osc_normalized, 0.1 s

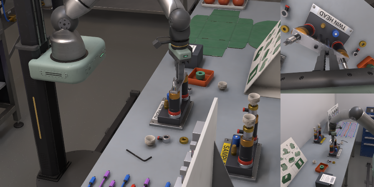R 565 -127 168, 1 0 -100, -58 81 0, 8. Base. Camera 940 -1644 999, -29 82 -50, 95 31 -4

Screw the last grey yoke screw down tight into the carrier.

[0.000, 0.000, 0.000, -0.007, -0.003, -0.234, 0.99, 0.000, 0.000, 0.000]
